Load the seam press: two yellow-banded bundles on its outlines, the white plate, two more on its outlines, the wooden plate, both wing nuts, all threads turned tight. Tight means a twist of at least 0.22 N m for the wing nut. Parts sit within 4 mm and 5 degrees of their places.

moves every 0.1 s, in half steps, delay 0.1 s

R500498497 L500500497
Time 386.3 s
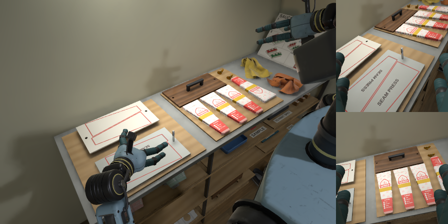C540 R586574433455552573589515543112t519434631i519566631m481566631r481434631e668595390 L476629367525537590594514468111t519566631i519434631m481434631r481566631e488658264

R482500492 L486500485489504502500
R450502487 L466498466470508506500
R416506480500498497500 L441496445452512509500
R389508477499498499500e345504671 L423498432439514513500
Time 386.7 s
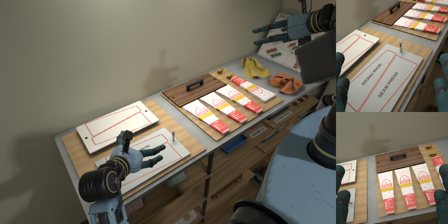C540 R582574432456552573589515543112t519434631i519566631m481566631r481434631e666594394 L473630363527546585593512464111t519566631i519434631m481434631r481566631e485655264

R381516480496496498500e327512657 L415498426431516514500
R391538500495494494500e372512597 L423496432436514513500e418394502
R417566525493488487500 L440494441447512511500e437404493
R469590555489482483500 L468494459469506507500e462434489
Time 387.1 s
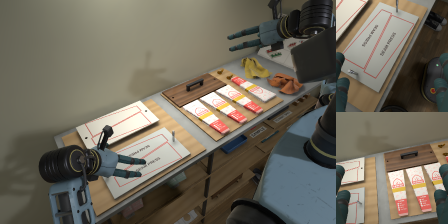C540 R561579430455556570588514545112t519434631i519566631m481566631r481434631e641595419 L459631351529576558588503453111t519566631i519434631m481434631r481566631e468639265

R514608580487478480500 L488494478
R543614597487476480500
R551616603487476480500 L501498499
R552616604485478481500
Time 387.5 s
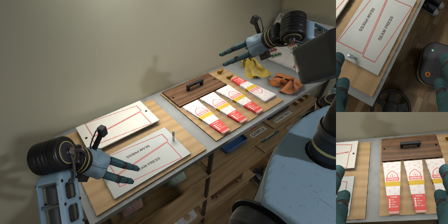C540 R562598444455566560583507555112t519434631i519566631m481566631r481434631e654595410 L457630347528582550587500451111t519566631i519434631m481434631r481566631e464631263

R551616603484478480500
R551614603485478478500
R551610600487480480500
R545592584489482483500
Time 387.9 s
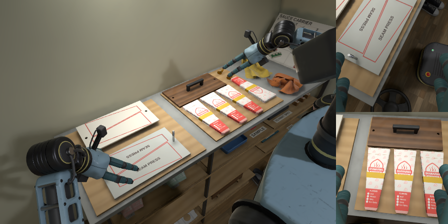C540 R570618462457577546575503566112t519434631i519566631m481566631r481434631e661591402 L456630347528582550587500451111t519566631i519434631m481434631r481566631e464631263

R536570562493488487500
R523538533
R512514513500498497500
hold
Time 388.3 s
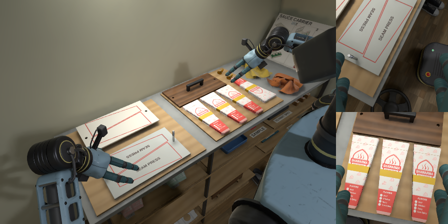C540 R575630472459582539570501571112t519434631i519566631m481566631r481434631e659592404 L457630348528582550587500451111t519566631i519434631m481434631r481566631e464631263

R501498499
hold
R501500499 L501502499
R501510499e499516501 L501510499e500512503
R502526496e499532501 L501526499e500528503
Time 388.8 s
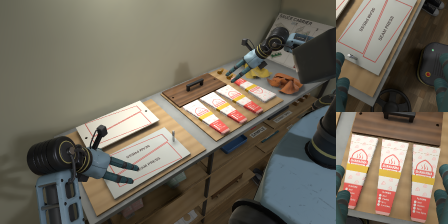C540 R575630472459582540570500571112t519434631i519566631m481566631r481434631e659592404 L457630347528582550587500451111t519566631i519434631m481434631r481566631e464631263

R500544497e499548501 L500544497e500544503
R500558497e499552501 L500558497e501554499
R501562499e499554501 L500564497e503556497
R501554499e499552501 L500556497e501552499
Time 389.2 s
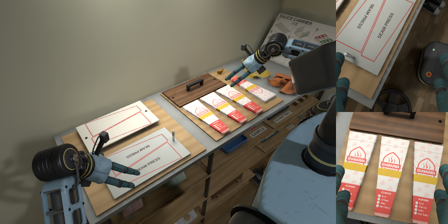C540 R575637472459582540570500571112t519434631i519566631m481566631r481434631e659599404 L457637347528582550587500451111t519566631i519434631m481434631r481566631e464637263

R500548497e499550501 L501550499e500550500
R500540497e497552503 L501540499e497546506
R500526497e497544503 L501528499e495536507
L500512497
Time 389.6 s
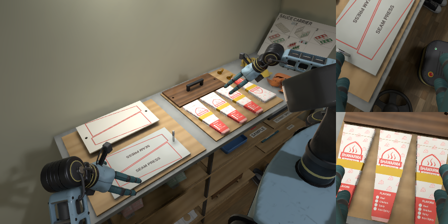C540 R575647472459582540570500571112t519434631i519566631m481566631r481434631e659608404 L457646348528582550587500451111t519566631i519434631m481434631r481566631e464646262

hold
hold
hold
hold
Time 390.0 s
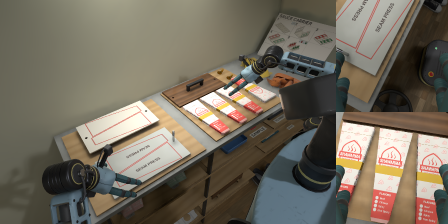C540 R575648472459582540570500571112t519434631i519566631m481566631r481434631e659611404 L457648347528582550587500451111t519566631i519434631m481434631r481566631e464649263

hold
B504503497
B514509491
R499500499 B527517482
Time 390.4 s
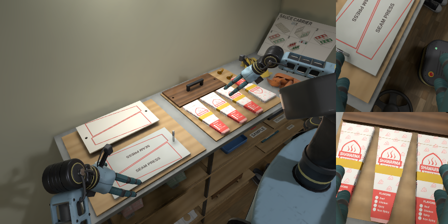C540 R576648472459582540571501571112t519434631i519566631m481566631r481434631e658611404 L456648348528582550587500450111t519566631i519434631m481434631r481566631e463649263

B539524475
B546529470
B550532468
B550531468
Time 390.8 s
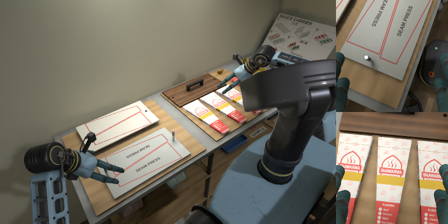C540 R568648477463582543576500565112t519434631i519566631m481566631r481434631e648611403 L439648362532582548583500444111t519566631i519434631m481434631r481566631e443649275

B545528471
B537523476
L507496496 B527517482
B514509490
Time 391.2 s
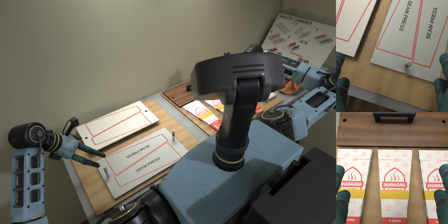C540 R561648482467582546581500559112t519434631i519566631m481566631r481434631e634611401 L423648378536582545578500437111t519566631i519434631m481434631r481566631e419649292

hold
hold
hold
hold
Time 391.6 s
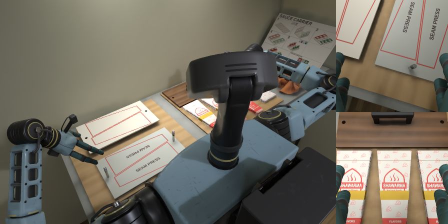C540 R562648482467582546582500558112t519434631i519566631m481566631r481434631e632611401 L423647380536582545577500437111t519566631i519434631m481434631r481566631e415649295

hold
hold
hold
hold
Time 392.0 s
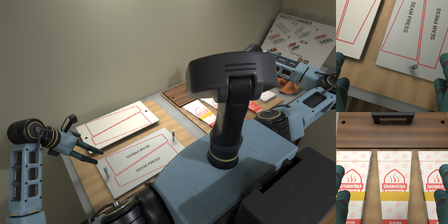C540 R561648482467582546582500558112t519434631i519566631m481566631r481434631e631611401 L422648380537582545577500437111t519566631i519434631m481434631r481566631e415649296

hold
hold
R501528499t500505500i500495500m500495500r500505500
R504562499
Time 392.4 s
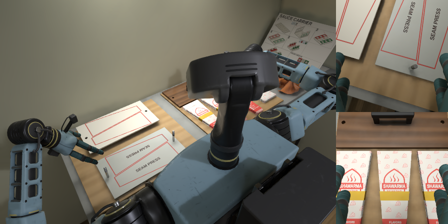C540 R561648482467582546582500558112t519434631i519566631m481566631r481434631e631611401 L422648380536582545577500437111t519566631i519434631m481434631r481566631e415649296

R507602499500502500500t500505500
R507624499t500503501i500494502m500494502r500506502
R506618497t500512502i500481503m500481503r500519503
R506594497t500504501i500494502m500494502r500506502
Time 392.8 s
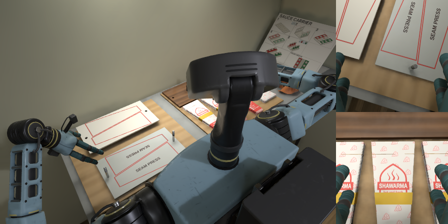C540 R562666483467582546582500557103t519440632i519559632m481559632r481441632e631611401 L422648380536582545577500437111t519566631i519434631m481434631r481566631e415649296

R503554497t500509502i500486502m500486502r500514502
R502524496t500493498i500510497m500510497r500490497
hold
Ri500511497m500511497r500489497
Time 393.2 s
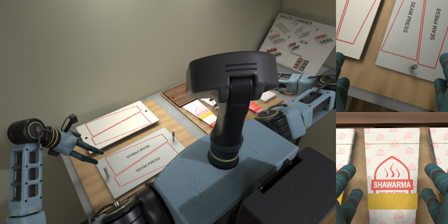C540 R562676483467582546582500557090t519445633i519552633m481552633r481448633e631612402 L422648380536582545577500437111t519566631i519434631m481434631r481566631e415649296

Rt500497499
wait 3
R500496497
hold
hold
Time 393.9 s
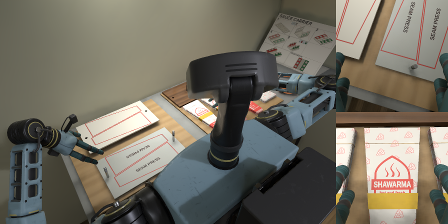C540 R562676483467582546582500557104t519440631i519560631m481560631r481440631e631612402 L422648380536582545577500437111t519566631i519434631m481434631r481566631e415649296

hold
R501512499t500506500i500494500m500494500r500506500
R501526499501500499500t500512500i500488500m500488500r500512500
R501534499t500512500
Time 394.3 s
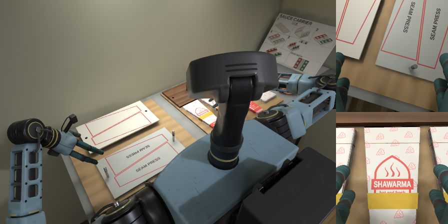C540 R562676482467582546582500557098t519443631i519557631m481557631r481443631e631612402 L422648380536582545577500437111t519566631i519434631m481434631r481566631e415649296

R501532499t500505500i500497500m500497500r500503500
R501520499t500504500i500494500m500494500r500506500
Rt500503500i500496500m500496500r500504500
hold
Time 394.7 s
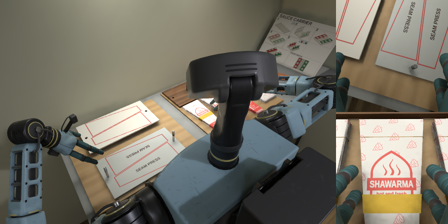C540 R563682483468582547582500557081t519452631i519549631m481549631r481451631e630612403 L422648380536582545577500437111t519566631i519434631m481434631r481566631e415649296

Rt500502500
Rt500505500i500493500m500493500r500507500
Rm500492500r500508500
Rt500506500i500491500m500490500r500510500
Rt500498500i500503500m500498500r500502500
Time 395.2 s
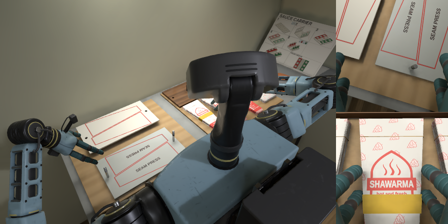C540 R563682483468582547582500557069t519457631i519542631m481546631r481454631e630613403 L422648380536582545577500437111t519566631i519434631m481434631r481566631e415649295

hold
R500494497
R500474497t500498500
R496452496m500497500r500503500
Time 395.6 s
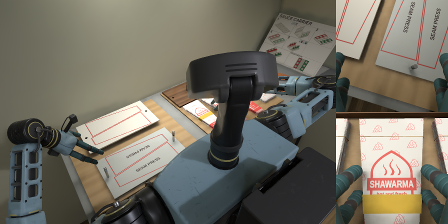C540 R563682483468582547582500557072t519456631i519544631m481547631r481453631e630613403 L422648380536582545577500437111t519566631i519434631m481434631r481566631e415649296

R478434482500492500500
R452432463500480500500m500496500r500504500
R420442437500464500500
R393456419500452500500
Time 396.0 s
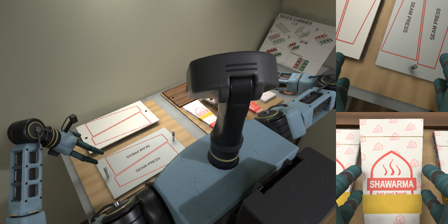C540 R559672480466582545580499561074t519455631i519545631m481547631r481453631e631611402 L422648380536582545577500437111t519566631i519434631m481434631r481566631e415649296

R376466407500446500500m500495500r500504500
R372470403499444501500r500505500
R370472400499444501500
R370472400499444501500
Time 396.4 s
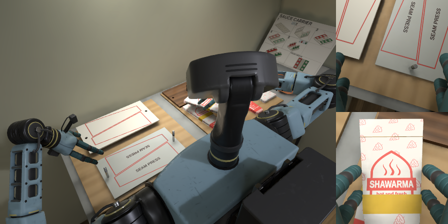C540 R539665465455582534558499581074t519455631i519545631m481546631r481453631e629613406 L422648380536582545577500437111t519566631i519434631m481434631r481566631e415649296

R368472401499442501500m500495501
R369470403499442501500m500494501r500506501e425548575
R369472403499442501500
R371476401500444500500
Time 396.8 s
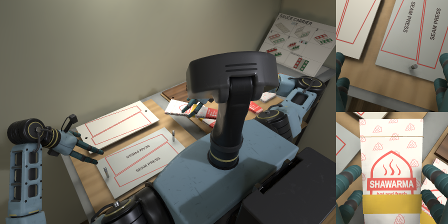C540 R516661448446583516528500596074t519455631i519545631m481546631r481454631e619622417 L422648380536582545577500437111t519566631i519434631m481434631r481566631e415649296

R371486401500444500500
R370492400500444503500m500493500r500507500
R368496401500444503500
R368498401500444503500
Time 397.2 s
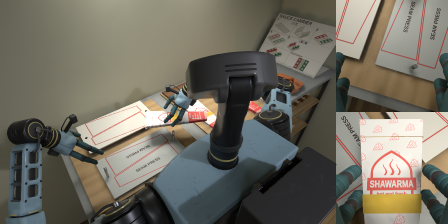C540 R493658431444583497494500600074t519455631i519545631m481546631r481454631e599629429 L422648380536582545577500437111t519566631i519434631m481434631r481566631e415649296

R368498401499444501500r500507500
R371502404499444501500
R383516412499450501500m500493500r500508500
R402536427500458503500m500492500
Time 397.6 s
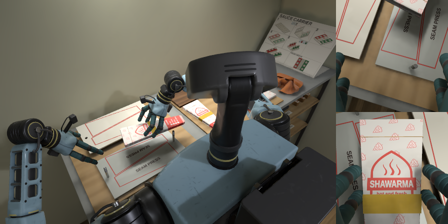C540 R470658413449583477461501592074t519455631i519545631m481546631r481454631e572633433 L422648380536582545577500437111t519566631i519434631m481434631r481566631e415649295

R440558452500474503500
R473572476
R496576496
R503568500r500508500
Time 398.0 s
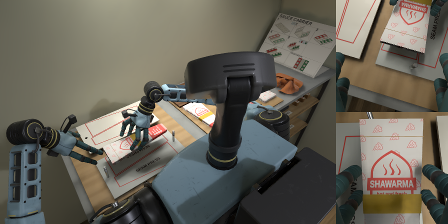C540 R457666403454583468443501582074t519455631i519545631m481546631r481454631e557637431 L422648380537582545577500437111t519566631i519434631m481434631r481566631e415649295

R504544502
R503522500m500491500
Rm500491499r500509500
hold
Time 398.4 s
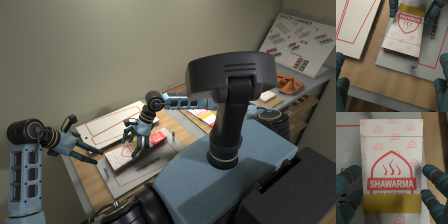C540 R457675403453582468443500582074t519455631i519545631m481546631r481454631e558641430 L422648380537582545577500437111t519566631i519434631m481434631r481566631e415649295

hold
Rm500491500
hold
R503500500
R504500502
Rm500490501r500510500
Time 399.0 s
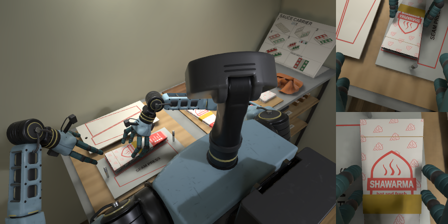C540 R457676403453582468444500583074t519455631i519545631m481546630r481454631e558641430 L422648380537582545577500437111t519566631i519434631m481434631r481566631e415649295

hold
Rr500510499
hold
hold
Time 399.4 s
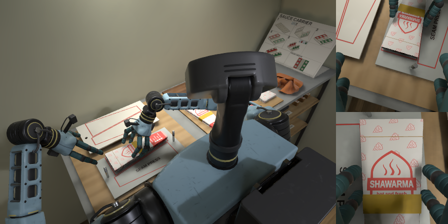C540 R457676403453582468444500583074t519455631i519545631m481546631r481454631e558641430 L422648380537582545577500437111t519566631i519434631m481434631r481566631e415649295

R501512499500498500500r500510500
R503522500m500489500
R503522500
hold
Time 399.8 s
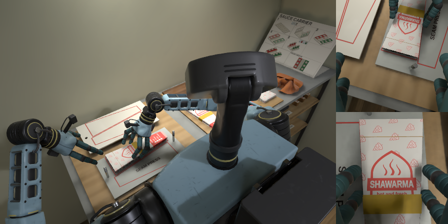C540 R457678403454582467443500582074t519455631i519545631m481546631r481455630e558642429 L422648380537582545577500437111t519566631i519434631m481434631r481566631e415649295

hold
hold
Rt500494500i500506500m500495501r500504502
Rt500485500i500515500m500506503r500493503
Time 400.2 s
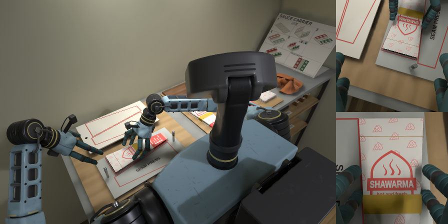C540 R457679403454582467443500582074t519455631i519545631m481546631r481454630e559643429 L422648380537582545577500437111t519566631i519434631m481434631r481566631e415649295

R501498499m500509502r500491503
Rm500511501r500489501
Rm500509499r500491499
Rm500507498r500494498
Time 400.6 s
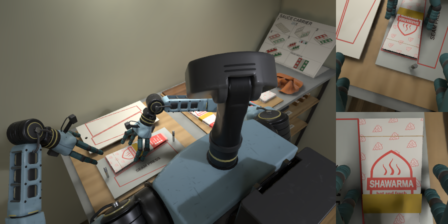C540 R457679403454582467443500582102t519441631i519559632m481555633r481445633e558643429 L422648380537582545577500437111t519566631i519434631m481434631r481566631e415649295

hold
R503498500
R503492500
R508468503
